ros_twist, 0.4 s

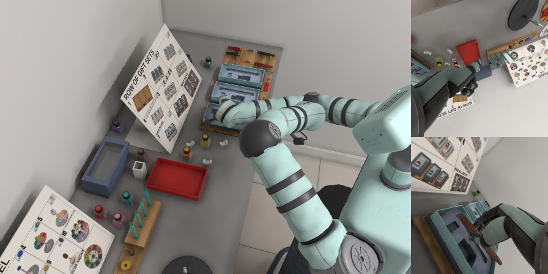R 622 -224 79, 10 -25 -96, 58 -77 26, 9, tips 13 28 104, 19 50 105, 5 49 105. L 437 17 317, 65 71 26, -36 -1 93, 0, tips 54 -80 66, 19 -41 58, 4 -41 60. Base. Camera 161 596 1142, 34 -51 -79, -83 -55 0

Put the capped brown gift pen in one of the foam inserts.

right_twist: {linear: {x: 0.041, y: -0.069, z: -0.006}, angular: {x: -0.09, y: -0.06, z: -0.67}}
right_gripper: {position: 0.000}
right_thumb: {thumb_x: 0.000, thumb_y: 0.000, thumb_z: 0.000}
right_index: {index_x: 0.000, index_y: 0.000, index_z: 0.000}
right_middle: {middle_x: 0.000, middle_y: 0.000, middle_z: 0.000}
left_twist: {linear: {x: 0.000, y: 0.000, z: 0.000}, angular: {x: 0.00, y: 0.00, z: 0.00}}
left_gripper: {position: 0.000}
left_thumb: {thumb_x: 0.000, thumb_y: 0.000, thumb_z: 0.000}
left_index: {index_x: 0.000, index_y: 0.000, index_z: 0.000}
left_middle: {middle_x: 0.000, middle_y: 0.000, middle_z: 0.000}
cmd_vel: {linear: {x: 0.000, y: 0.000}, angular: {z: 0.000}}
